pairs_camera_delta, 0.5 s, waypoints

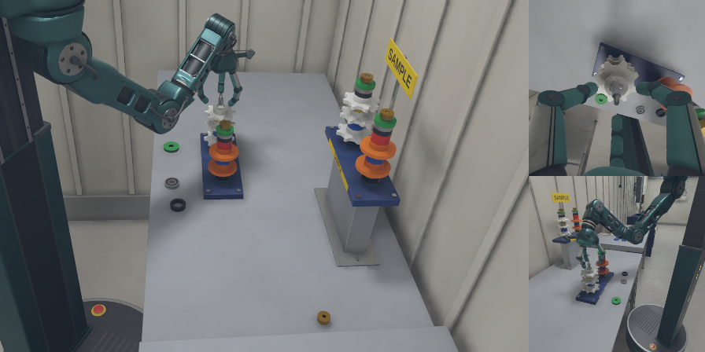R -130 -229 1562, -9 78 62, -5 61 -79, 66, tips 0 -41 152, 36 21 153, -35 20 153. Base. Camera 995, 9 -78 -62

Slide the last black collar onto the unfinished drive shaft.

position x=-58 y=+49 z=-58 rotation rx=-0.4 ry=+2.3 rz=+1.9 grip=+1 thumb thumb_x=+0 thumb_y=-1 thumb_z=+0 index index_x=+0 index_y=+0 index_z=+0 middle middle_x=-1 middle_y=+1 middle_z=+0 | base forward=+0 left=+0 turn_left=+0.0
